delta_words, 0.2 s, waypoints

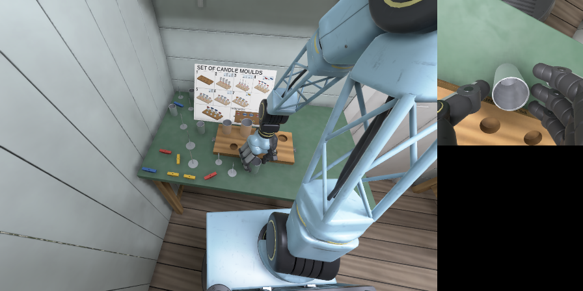R 167 692 402, -6 99 -12, -98 -8 -21, 57, tips 0 -40 175, 30 39 178, 0 40 178, -30 39 178. Base. Camera 746, 0 82 58, 100 0 0

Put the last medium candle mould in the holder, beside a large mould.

R down 5 tipaway 0 close 12t500507500i500492500m500492500r500492500 B500500500
